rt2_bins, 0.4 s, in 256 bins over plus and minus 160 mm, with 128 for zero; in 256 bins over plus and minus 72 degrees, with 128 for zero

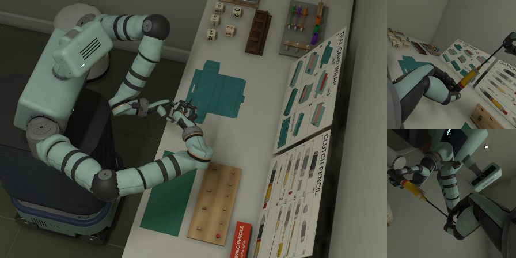R 554 -11 253, 11 99 -11, -96 13 23, 0, tips 14 32 90, 16 43 91, 6 37 57. L 518 3 119, 87 -41 -26, -43 -90 -1, 10, tips 12 -28 104, 17 -50 105, 3 -50 104. Base. Camera 791 -1051 1777, -11 52 -84, 97 24 2

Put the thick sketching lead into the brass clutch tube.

0 126 129 119 128 128 128 253 128 128 128 128 128 128 128 128 128 128 128 128 128 128 128 255 128 128 128 128 128 128 128 128 128 128 128 128
